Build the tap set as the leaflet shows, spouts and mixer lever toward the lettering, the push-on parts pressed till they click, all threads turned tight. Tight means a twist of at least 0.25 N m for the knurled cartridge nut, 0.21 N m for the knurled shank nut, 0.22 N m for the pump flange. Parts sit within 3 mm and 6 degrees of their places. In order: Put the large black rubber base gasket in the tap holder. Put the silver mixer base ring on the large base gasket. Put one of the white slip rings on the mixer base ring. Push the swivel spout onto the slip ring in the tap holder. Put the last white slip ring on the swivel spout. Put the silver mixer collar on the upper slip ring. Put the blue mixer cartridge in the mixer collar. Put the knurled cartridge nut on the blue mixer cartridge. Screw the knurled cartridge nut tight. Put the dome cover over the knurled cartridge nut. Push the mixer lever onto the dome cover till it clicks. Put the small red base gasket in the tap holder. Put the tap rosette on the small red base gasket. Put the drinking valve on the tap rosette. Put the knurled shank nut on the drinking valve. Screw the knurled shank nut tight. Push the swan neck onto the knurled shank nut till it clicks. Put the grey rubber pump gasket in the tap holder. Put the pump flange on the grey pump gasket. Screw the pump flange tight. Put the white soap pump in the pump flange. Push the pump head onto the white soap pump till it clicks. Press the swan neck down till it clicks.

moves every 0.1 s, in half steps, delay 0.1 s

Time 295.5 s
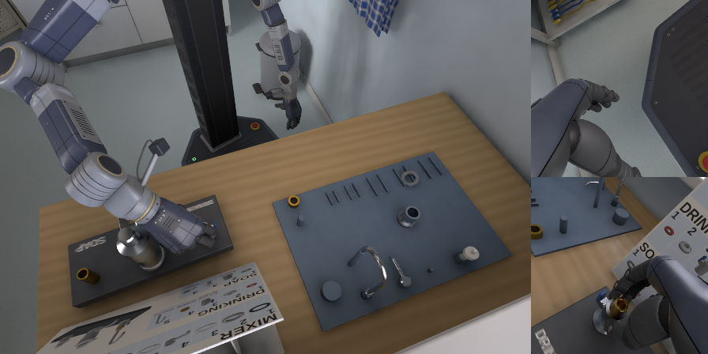C560 R465655304515597521581500441024t515527625i524566626m506566625r490543556l478542551e385603366 L521768482473587540451451572096t515512623i521394624m504394625r487393622l472396602e502641505

Rt500497500i500504500m500504500
Rt500492500i500507500m500508500r500498503l500499504
R500500502r500497504l500499503
Rr500498506l501498506
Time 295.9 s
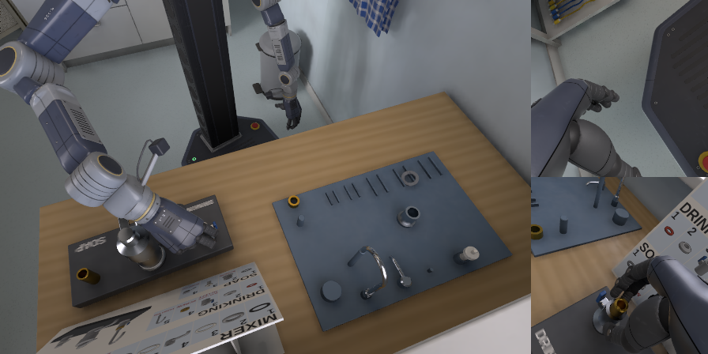C560 R465655304515597521581500441038t515521624i524573626m506573625r490541559l478541553e385603366 L521768482473587540451451572096t515512623i521394624m504394625r487393622l472396602e502641505

Rl500500503
Rr500499503l500500503
Rr500500502l500500502
Rr500500502
Rr500500502
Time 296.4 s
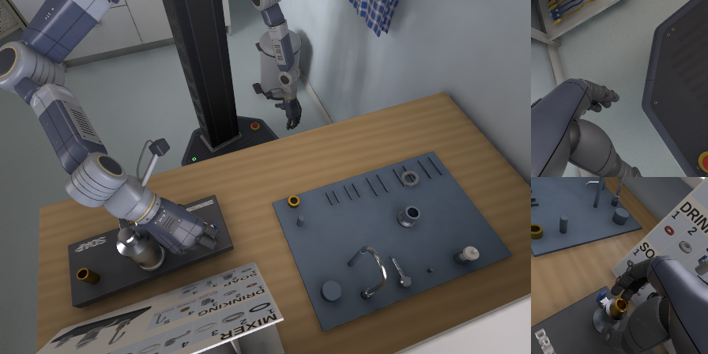C560 R465655304515597521581500441041t515519624i524574626m506575625r490540564l478540558e385603366 L521768482473587540451451572096t515512623i521394624m504394625r487393622l472396602e502641505

R500492502r500500502l501500501
R500468502
R502440504
R513424509498496502500l500499501
R530422517496492502500e502454478
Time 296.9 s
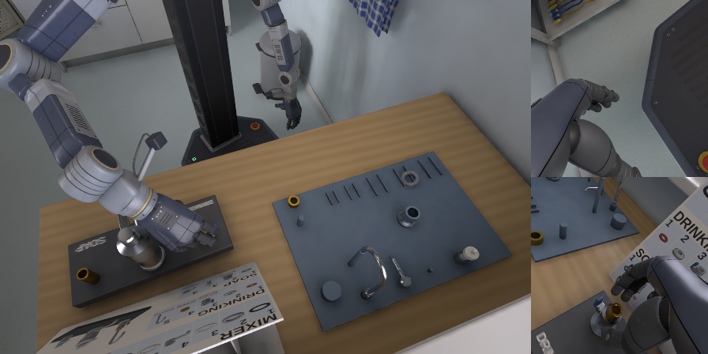C560 R466646305515597521581500442041t515519624i524574626m506575625r490540566l479540559e384598364 L521768482473587540451451572096t515512623i521394624m504394625r487393622l472396602e502641505

R565458534492486505500
R597504549489478507500
R612530556487474507500e555504467
R612536556484474505500e563502466
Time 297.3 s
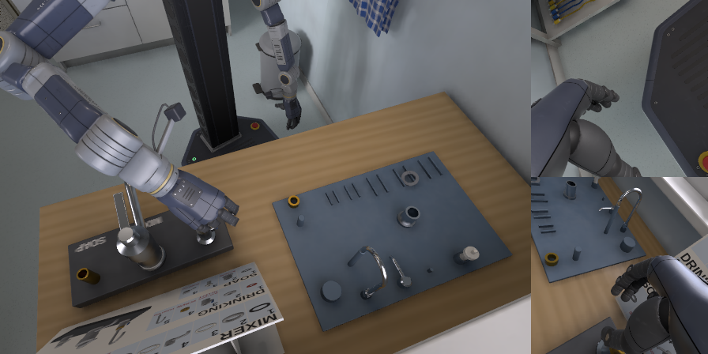C560 R482641312508598516588500453041t515519624i524574626m506575625r490540566l478539560e392595357 L521768482473587540451451572096t515512623i521394624m504394625r487393622l472396602e502641505

R610538556484474505500e571504467
R606542558484474505500e580508470
R602548555486476503500e580514478
R589554548488480503500
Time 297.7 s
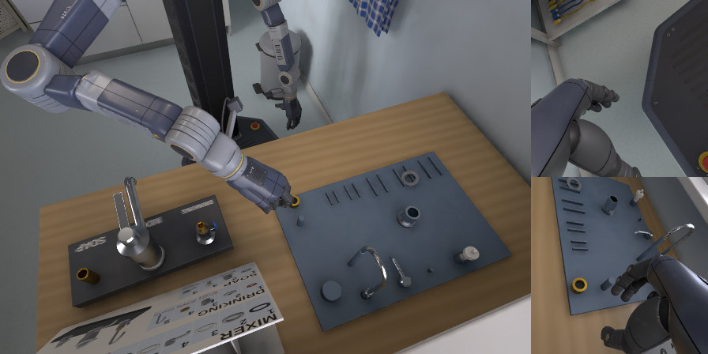C560 R506650324501600505596500472041t515519624i524574626m506575625r490540566l478539560e409596350 L521768482473587540451451572096t515512623i521394624m504394625r487393622l472396602e502641505

R555556531490486501500
R523550514
R504530504
R498510502500500500500
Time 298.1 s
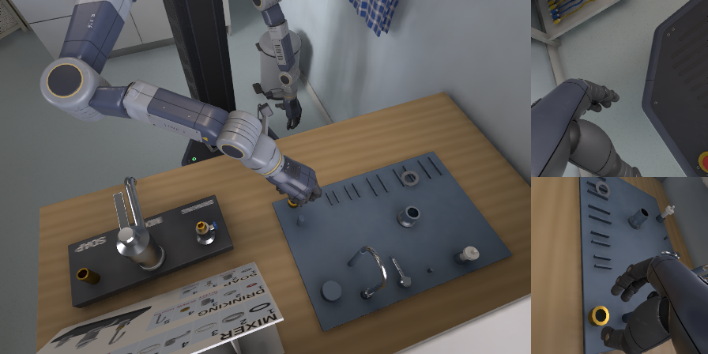C560 R517662329500600501598500480041t515519624i524574626m506575625r490540566l478539560e416601351 L521769482472587540451451572096t515512623i521394624m504394625r487393622l472396602e502641505

hold
hold
R502518500498494500500
R502536500498488500500
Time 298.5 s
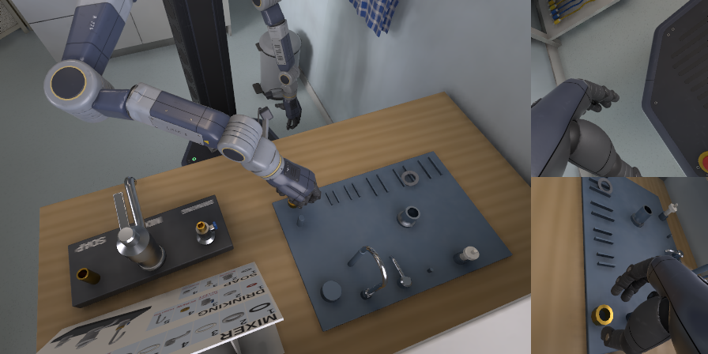C560 R517663329500600500598500481041t515519624i524574626m506575625r490540566l478539560e417602351 L521768482473587540451451572096t515512623i521394624m504394625r487393622l472396602e502641505

R500540502e509516507
R500532500e507512505
R500518502e504508504
Re500502500
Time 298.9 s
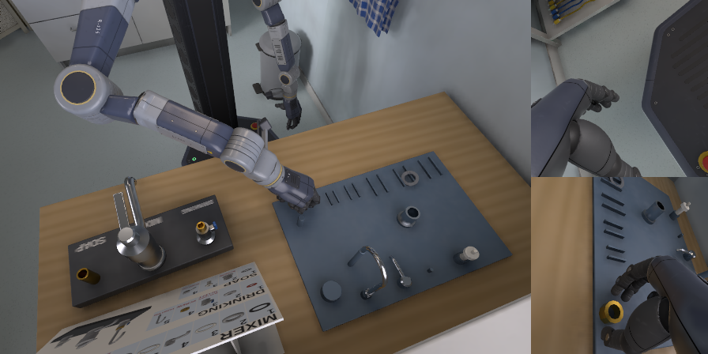C560 R518671328500600500599500486041t515519624i524574626m506575625r490540566l478539560e419605352 L521769482473587540451451572096t515512623i521394624m504394625r487393622l472396602e502641505

hold
hold
Rt500505500i500495500m500496500
Ri500494500m500495500
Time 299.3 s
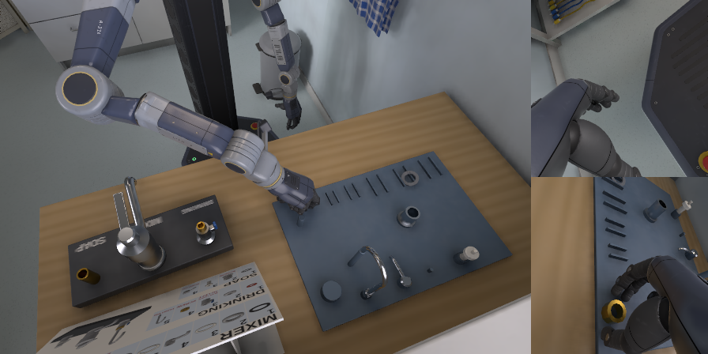C560 R518671328500600500599500485040t515519624i524574626m506575625r490540566l478539560e419605352 L521768482473587540451451572096t515512623i521394624m504394625r487393622l472396602e501641506

Rt500505500i500494500m500495500
Rt500505500i500494500m500495500
Rt500504500i500494500m500495500
Rt500505500i500494500m500495500
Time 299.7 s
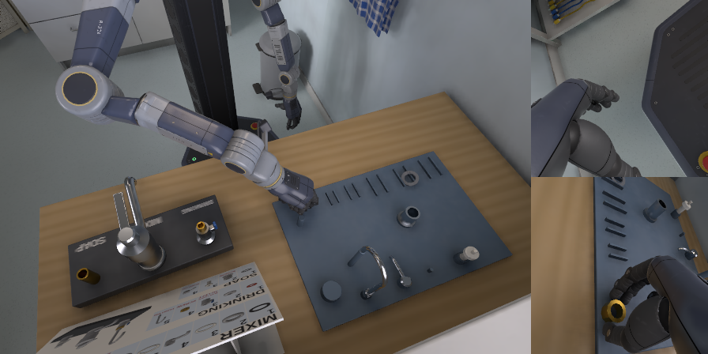C560 R518671328500600500599500485025t515526625i524565626m506567625r490540566l478539560e419605352 L521768482473587540451451572096t515512623i521394624m504394625r487393622l472396602e501641506

Rt501500500i500499500m500495500
Rm500495500
Rt501507499i499495499m500498499
Rt501519495i498490497m500495497r500501498l501501498
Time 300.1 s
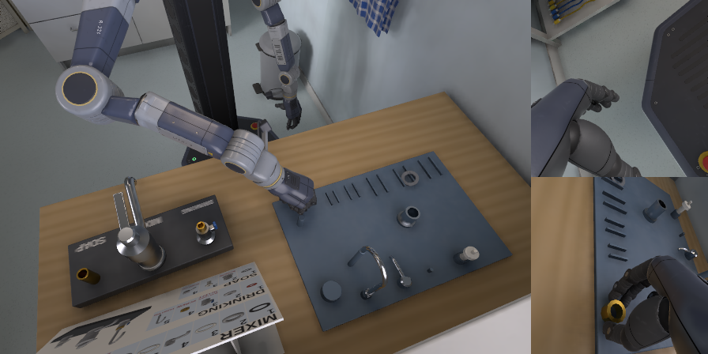C560 R518671328500600500599500485024t515525625i524564626m506563626r490540566l478539560e419605352 L521768482473587540451451572096t515512623i521394624m504394625r487393622l472396602e501641506

Rt501524493i498488496m500493496r500500497
Rm500492496r500500497l501500497
Ri498488496m500491496r500500497l501500497
Rr500500497
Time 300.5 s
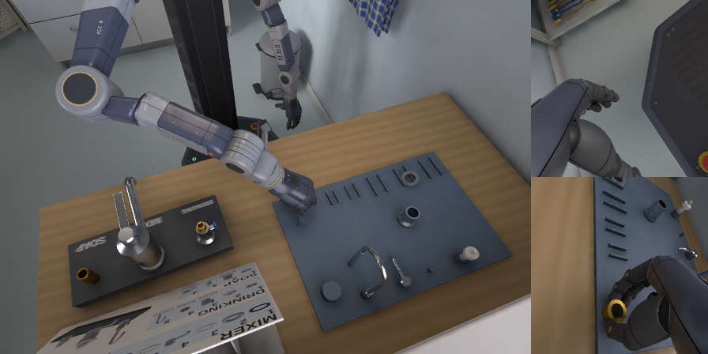C560 R518671328500600500599500486021t514528624i524563626m506563625r490540563l479539557e419605352 L521768482473587540451451572096t515512623i521394624m504394625r487393622l472396602e501641506

Rr500500497l500500498
Rm500491497r500500497l500500498
hold
Rr500501497l500501498
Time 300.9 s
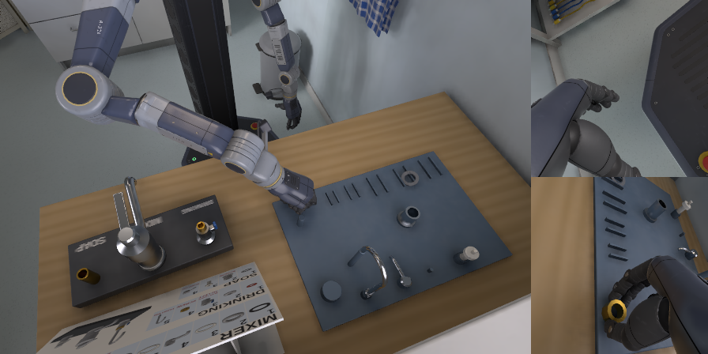C560 R518671328500600500599500485021t514528624i524563626m506564625r490540560l479540554e419605352 L521768482473587540451451572096t515512623i521394624m504394625r487393622l472396602e501641506

hold
hold
R498472500t503521493r500501499l500501498
R494442499500496500500
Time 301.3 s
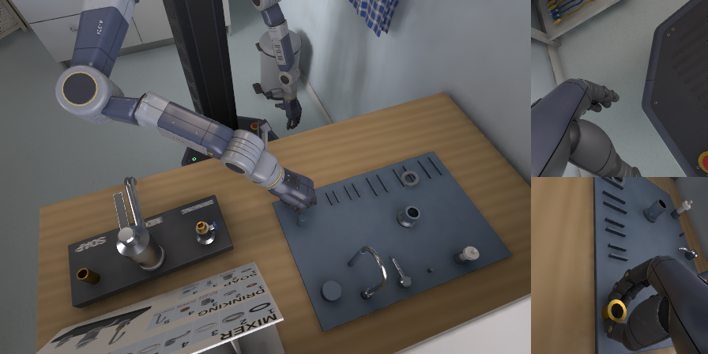C560 R517669328500600500599500486021t514528624i524563626m506564625r490541557l478541552e418604352 L521768482473587540451451572096t515512623i521394624m504394625r487393622l472396602e501641506

R475424490500490500500
R454420482500482500500r499501499e463466493
R429430469502470500500t504522493i498487496m499490496e456470498
R410442458502460500500t504525491i498486495m499489495r500501499e456482504
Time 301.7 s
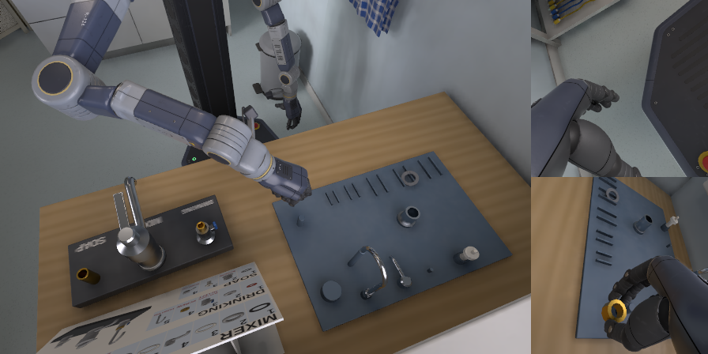C560 R508653324500600500600500500020t514528624i524563626m506563625r490542556l478541551e410597351 L521768482472587540451451572096t515512623i521394624m504394625r487393622l472396602e502641505

R401448455500458500500t504528490i498484495m499487495e462486506
R399450453500456500500t504529489i497484494m500487494e474480500
R399452453502456500500e485472495
R399454455502456500500e495470492
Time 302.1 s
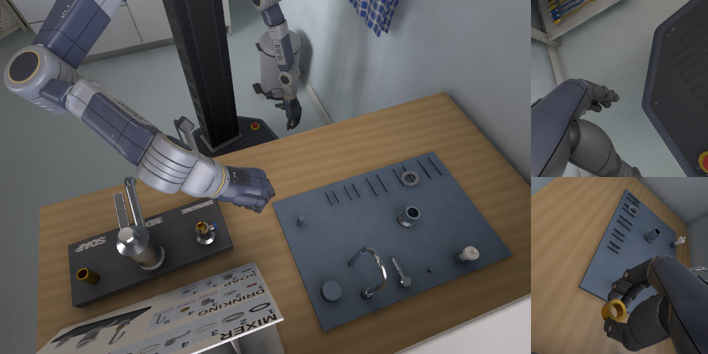C560 R486642314501600500595500532020t515528624i524563626m506563625r490542556l478541551e403593351 L521768482473587540451451572096t515512623i521394624m504394625r487393622l472396602e502641505

R401460455500456502500e505466489
R408476458500460502500e515470487
R439506472500472502500e517486492
R471530489500486502500e516504497
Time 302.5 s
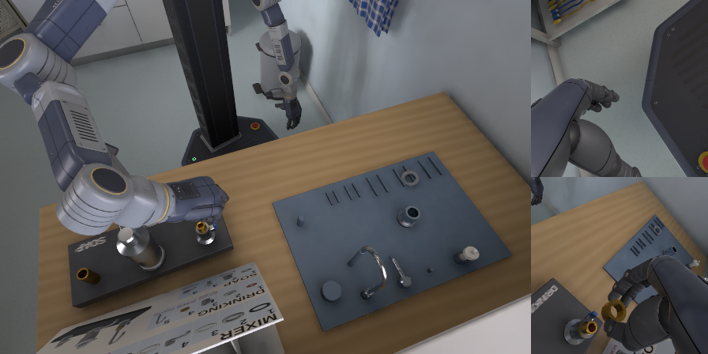C560 R467638305501600499582500557020t515528624i524563626m506563625r490542556l478541551e405588349 L521768482473587540451451572096t515512623i521394624m504394625r487393622l472396602e502641505

R490526499e510508499
Re504502500
hold
hold
R500512502500500500500
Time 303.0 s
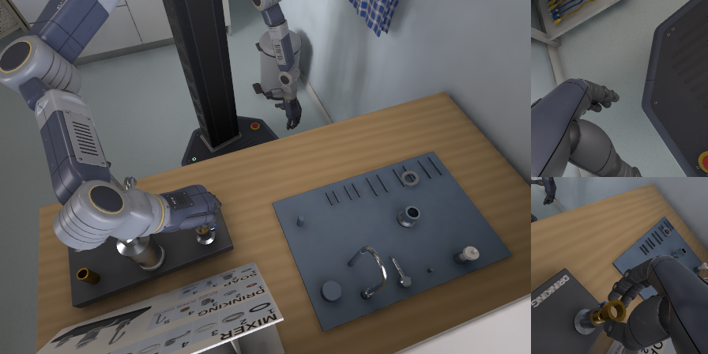C560 R466641305500600500581500559020t515528624i524563626m506563625r490542556l478541551e406589349 L521768482473587540451451572096t515512623i521394624m504394625r487393622l472396602e502641505

R500524502
R500522502
R500514502
R500510504
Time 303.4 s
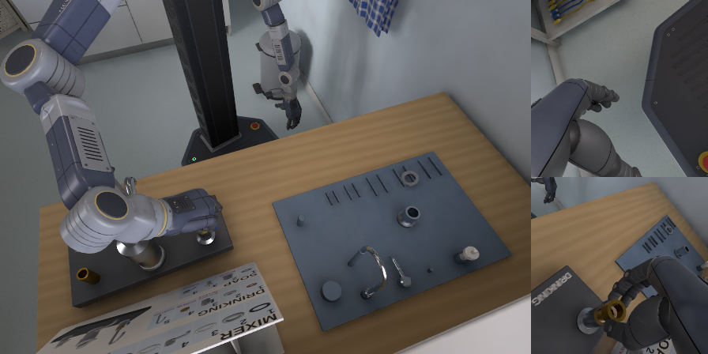C560 R466645304500600500581500559020t515528624i524563626m506563625r490542556l478541551e407591350 L521768482473587540451451572096t515512623i521394624m504394625r487393622l472396602e502641505

R500510504
hold
hold
hold
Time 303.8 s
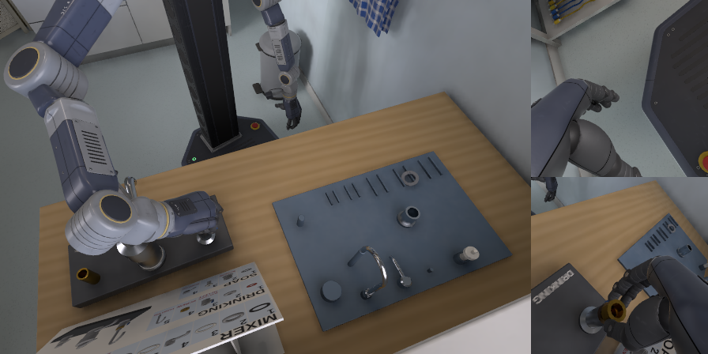C560 R466647305500600500581500559020t515528624i524563626m506563625r490542556l478541551e407592350 L521768482473587540451451572096t515512623i521394624m504394625r487393622l472396602e502641505

R500504502
R500510502
R500508502
hold
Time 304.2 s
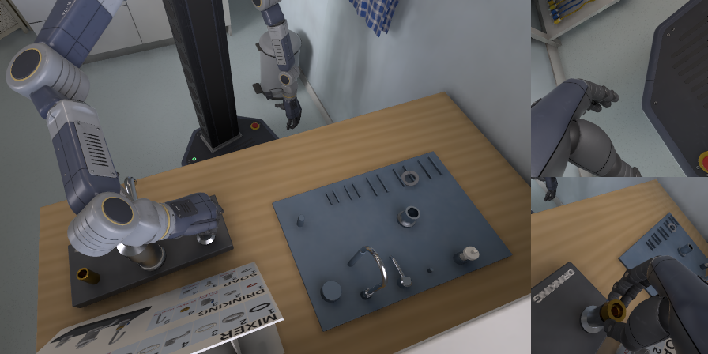C560 R466649305500600500581500559020t515528624i524563626m506563625r490542556l478541551e407593350 L521768482473587540451451572096t515512623i521394624m504394625r487393622l472396602e502641505

hold
R500500502500508500500
R500500502500518500500
R500500502500534500500e461508516
R500500502500552500500
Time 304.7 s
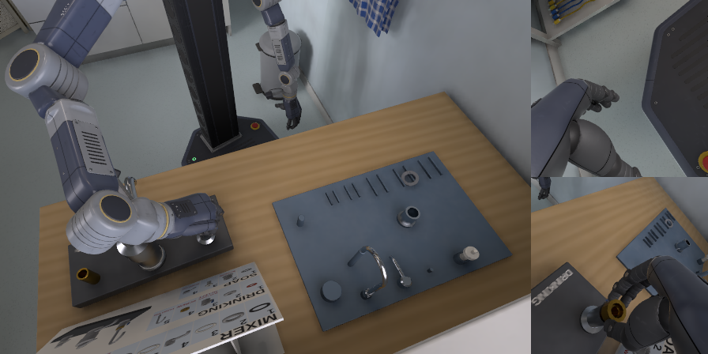C560 R466649305500600500586500551020t515528624i524563626m506563625r490542556l478541551e403594352 L521768482473587540451451572096t515512623i521394624m504394625r487393622l472396602e502641505

R498500502500574500500
R498500502500592500500e420516548
R498498502498594500500
R498498502498588500500
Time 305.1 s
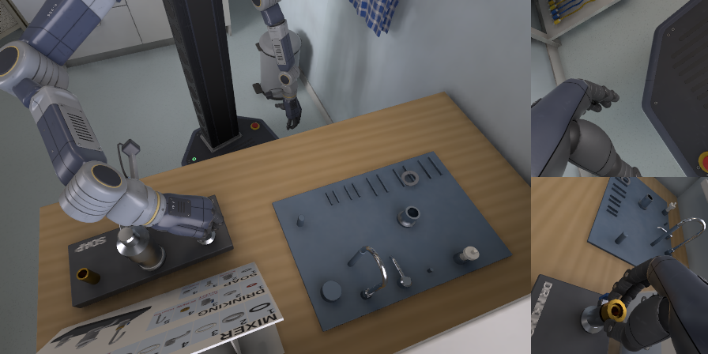C560 R466649305500600500600500493020t515528624i524563626m506563625r490542556l478541551e387597361 L521768482473587540451451572096t515512623i521394624m504394625r487393622l472396602e502641505

R500498502500582498500
R500498502500576500500
R500498502500574500500e491498507
R500498504500576500500
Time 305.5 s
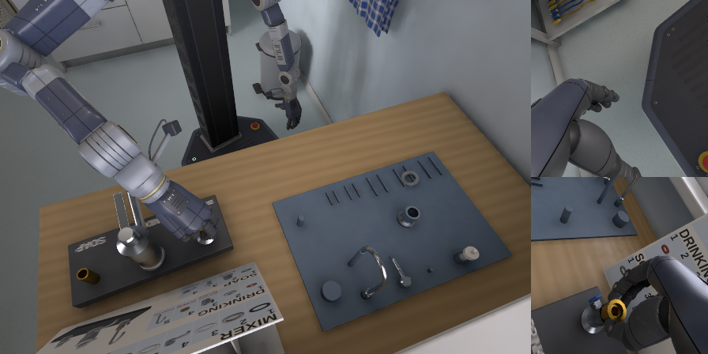C560 R466649304500600500573500432020t515528624i524563625m506563625r490542556l478541551e381596365 L521768482473587540451451572096t515512623i521394624m504394625r487393622l472396602e502641505

R500498504500580500500
R500498502500582500500
R500498502500592500500e552526475
R500498502500602502500
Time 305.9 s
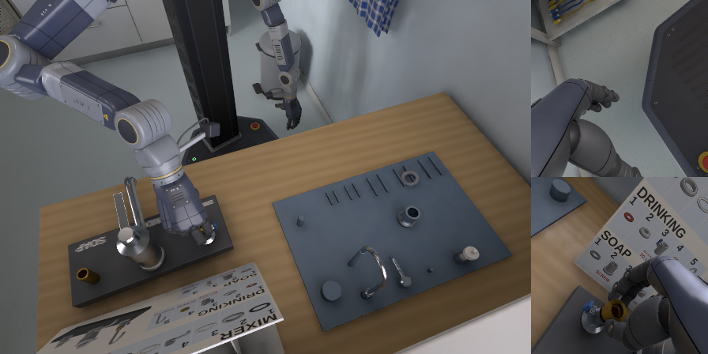C560 R466649304501600500527500404020t514528624i524563626m506563625r490542556l478541551e388601362 L521768482473587540451451572096t515512623i521394624m504394625r487393622l472396602e502641505

R500498502500604502500e588516458
R500498502500604502500
R500498502500606502500e603508466
R498498502502596502500
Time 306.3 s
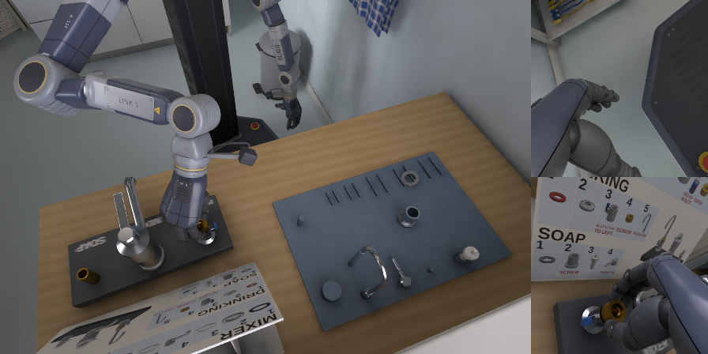C560 R466649304501600499451500413020t514528624i524562625m506563625r490542556l478541551e408604354 L521768482473587540451451572096t515512623i521394624m504394625r487393622l472396602e501641505

R500498504502556502500
hold
R498498504500504500500t507529489i497484494
hold
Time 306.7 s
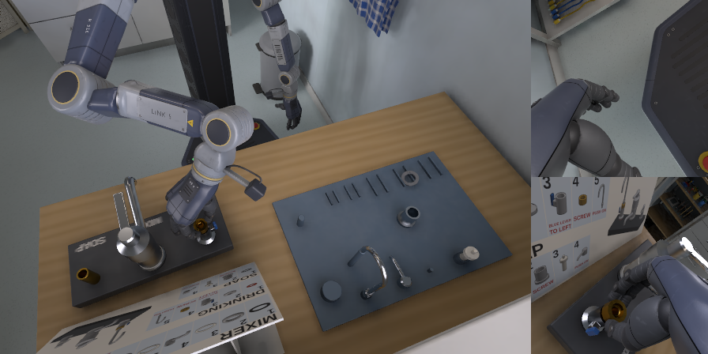C560 R466649304500600500424500435020t514528624i524562625m506563625r490542556l478541551e415605353 L521768482473587540451451572096t515512623i521394624m504394625r487393622l472396602e502641505

Rt505525492i497486496m499489496
Rt503518495i498490497m500493497
R500498502502498500500t501505499i499497499m500498499
R500498502502494500500t500499500i500500499m501501500
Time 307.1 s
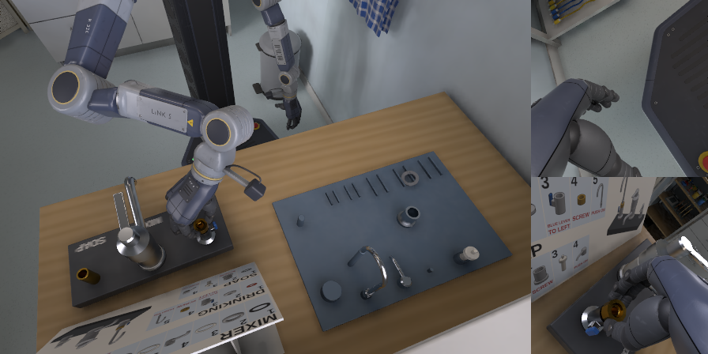C560 R466649305500600500424500435021t515528624i524564626m506564625r490542556l478541551e415605353 L521768482473587540451451572096t515512623i521394624m504394625r487393622l472396602e502641505

R500498502500484500500t500498500i500502500m500502500
R500498502500470500500t500497500i500503500m500503500
R500500502500440500500t500496500i500505500m500504500r500500501e443492511
R500500502500414500500t500496500i500506500m500506500r500498503l501498503
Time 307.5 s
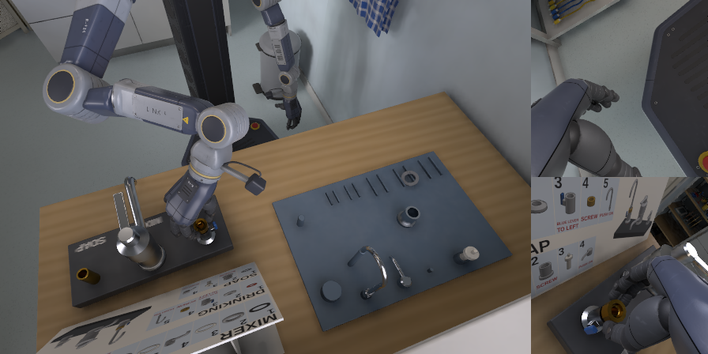C560 R466649304500600500437500422027t515525625i524566626m506567625r490542556l478541551e408604354 L521768482472587540451451572096t515512623i521394624m504394625r487393622l472396602e502641505

R498498502500406500500t500498500i500504500m500504500r500498506l500498505e410486529
R498498504500404498500m500502500r500499504l500499504
R498498504500402498500l500500502e419480536
R500498502500404498500i499500500r500500502l501500502
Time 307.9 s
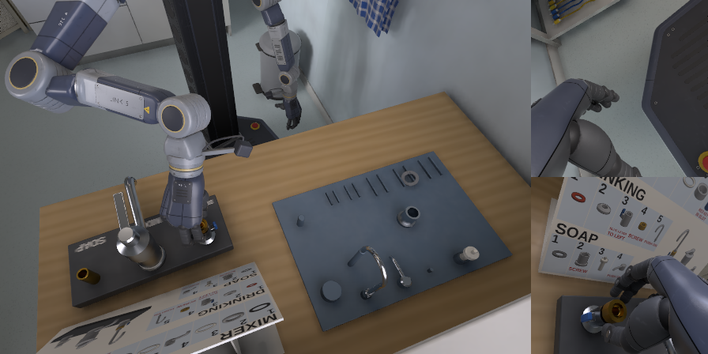C560 R466649305500600501505501400034t515522625i524571626m506571625r490541561l478540555e389601362 L521768482473587540451451572096t515512623i521394624m504394625r487393622l472396602e502641505

R500498500500412498500t500501500
R498498502500418498500r500500502l500500502e465458509
R498496500500422498500r500500502l500500502
R498496498498428498500r500500502
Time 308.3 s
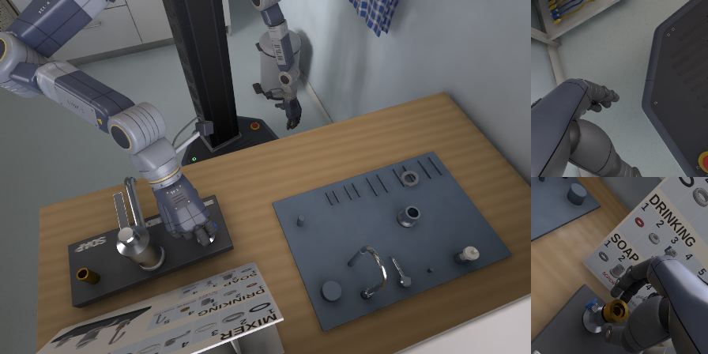C560 R466649305499600501571501430034t515523625i523571626m506571625r490541564l478539558e381594364 L521768482473587540451451572096t515512623i521394624m504394625r487393622l472396602e502641505

R500496500500428498500r500500502l500500502
R500498502500424500500
R500498502500420498500
R500498502500416500500e549502467
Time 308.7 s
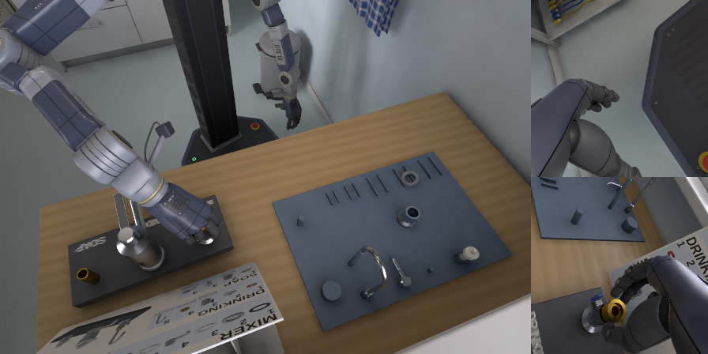C560 R466649305499600500596501472034t515523625i523571626m506571625r490541565l478539559e386596362 L521768482473587540451451572096t515512623i521394624m504394625r487393622l472396602e502641505

R500498502498408500500
R500498502498404500500
R500498504500402500500e598472449
R500498502500402500500
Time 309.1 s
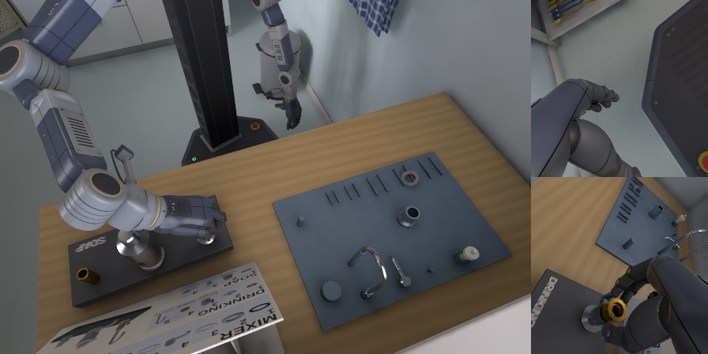C560 R466649305500600500587500549034t515523625i523571626m506571625r490541566l478539560e403593351 L521768482473587540451451572096t515512623i521394624m504394625r487393622l472396602e502641505

R500498502500402500500e625458460
R500498504500424502500
R500494502498464502500
hold
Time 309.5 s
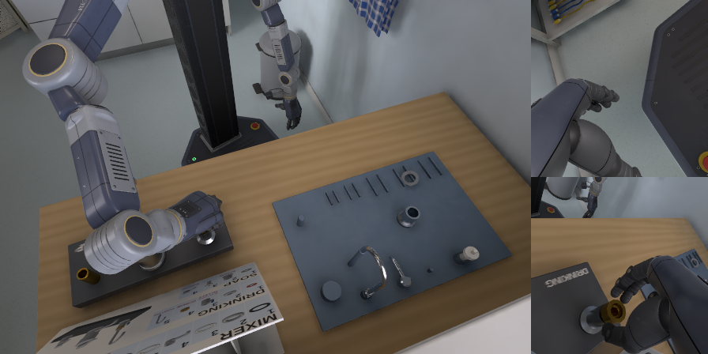C560 R466649305501600501551499586034t515523625i523571626m506571625r490541566l478539560e422587346 L521769482472587540451451572096t515512623i521394624m504394625r487393622l472396602e501641506

hold
hold
hold
R502500502
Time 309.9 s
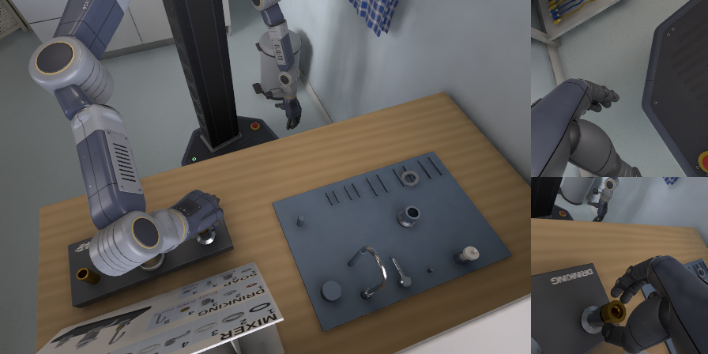C560 R466649305500600500550500587034t515523625i523571626m506571625r490541566l478539560e422587346 L521768482473587540451451572096t515512623i521394624m504394625r487393622l472396602e501641506

R500500502
R500500502
hold
hold
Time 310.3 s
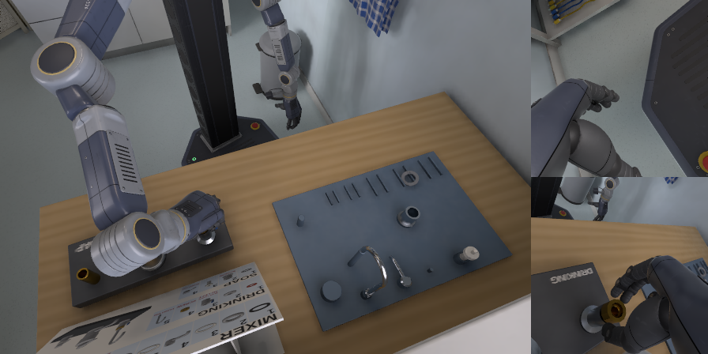C560 R466649304500600500550500587034t515523625i523571626m506571625r490541566l478539560e423587346 L521768482473587540451451572096t515512623i521394624m504394625r487393622l472396602e501641506

hold
R498498502500502500500t500505500i500494500m500495500
R498498502500506500500
R500498504500514500500m500495500
R500498504500528500500t500506499i500497499m500498499
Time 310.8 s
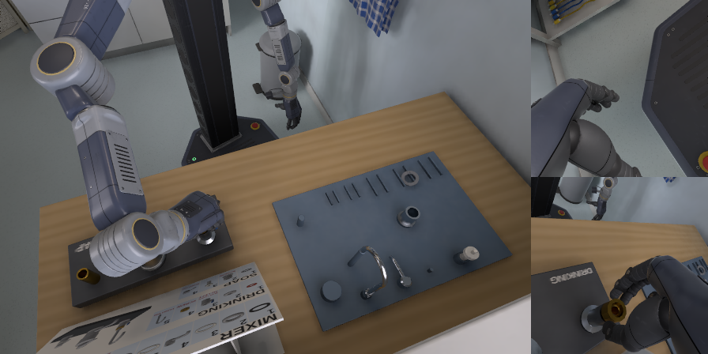C560 R466649304500600500553500585026t515526625i523567626m506567625r490541566l478539560e421587346 L521768482473587540451451572096t515512623i521394624m504394625r487393622l472396602e501641506

R498500502498558500500t501513497i499494498m500496498r500500497l501500497
R498500502498586500500t502513496m500496498e389524533
R498498504500600498500t502511497i499494499m500496499r500500497
R498496504500602498500t503509498r500500497l501500498e394520550
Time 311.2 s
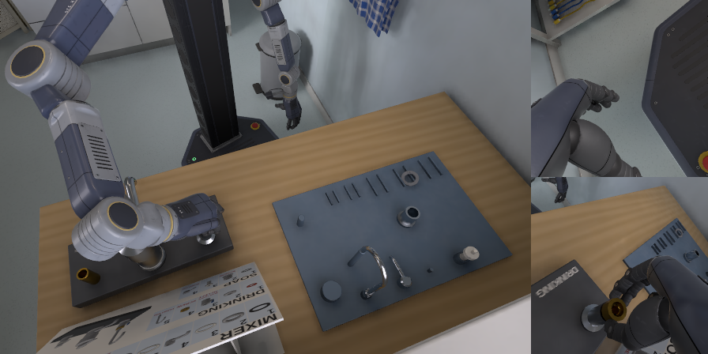C560 R466649304499600500587501549022t514528624i523566625m506565624r490541563l479539557e400592353 L521768482473587540451451572096t515512623i521394624m504394625r487393622l472396602e502641505

R500496504500600498500l501500498
R500498504500598498500t503507499i500496499m500497499r500500497l500500498e426498545
R500498504498588498500t503506499m500498500r500500497l500500498
R500496504498578500500t503504499i500497499m500499500r499501498l500501498
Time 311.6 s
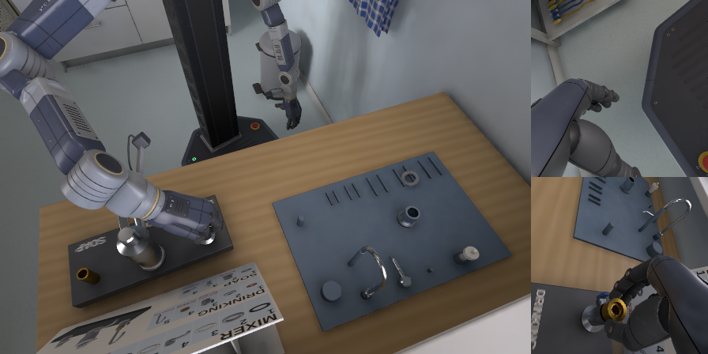C560 R466649304500600500597500476023t514528624i524565626m506566625r491540560l479539555e383592362 L521768482473587540451451572096t515512623i521394624m504394625r487393622l472396602e502641505

R500498502500572500500t503503499i499498499l500501499
R500498502500570500500m500499499r500501501l500501501e490484503
R500498502500568500500t501502500r500500503l500500502
R500498502500570500500t501504499i499497499m500498499
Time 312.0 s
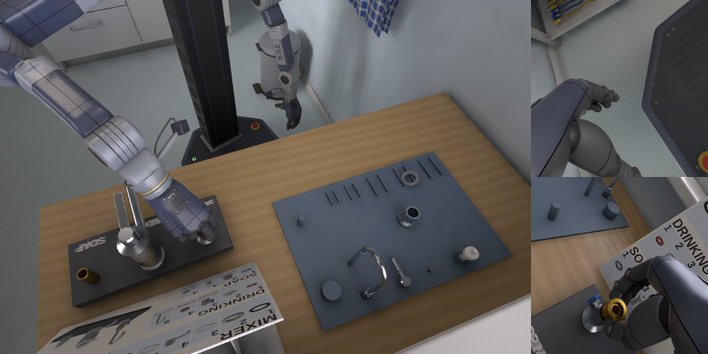C560 R466649305500600500570501429023t516528624i524566625m506566625r490541559l479541554e381589363 L521768482473587540451451572096t515512623i521394624m504394625r487393622l472396602e502641505

R500498502498578500500t501507499i499495499m500496499r499500500
R500498502498586500500r500501498l500500499
R500498500498594500500t501508499m500496499l500501498e559526468
R500498500500600500500r500501497
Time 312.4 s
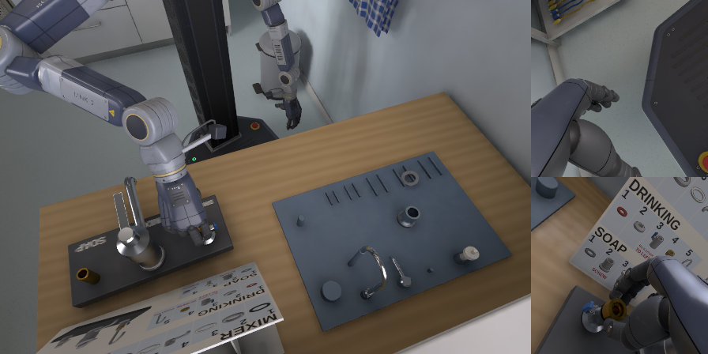C560 R466649305500600500516500401022t515528624i524565625m506566625r490542560l478540554e389594359 L521768482473587540451451572096t515512623i521394624m504394625r487393622l472396602e502641505

R500498500500602500500t501506498i500497499m500498499l501501498e591520461
R500498500500602502500t501505498
R500498502500602502500t501504499i500498500m500499500r500500501l501499500e602512470
R498498502500600502500r500499502l500499502
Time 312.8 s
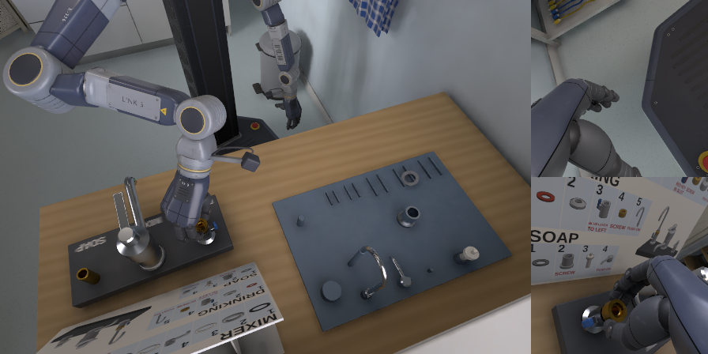C560 R466649305501600500435500424023t515527624i524565625m506566625r490542558l479541552e409598351 L521768482473587540451451572096t515512623i521394624m504394625r487393622l472396602e502641505

R498498502500568502500t502507499i499497499m500498499
Rt502506499i499498499l500500501
R498498504500504500500t502504499m500499499
R498498502i500498500r500500501
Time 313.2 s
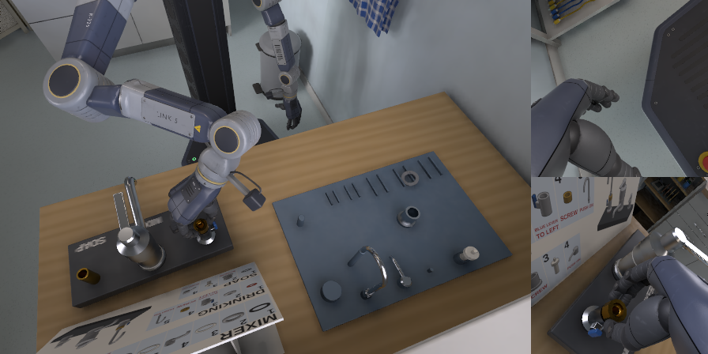C560 R466649305500600500415499447023t515527624i524565625m506566625r490541559l478541554e417600350 L521768482473587540451451572096t515512623i521394624m504394625r487393622l472396602e502641505

Rt501504499l501500501
Rt500505499
hold
R498496502i499498499
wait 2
R498498502500498500500t500504500
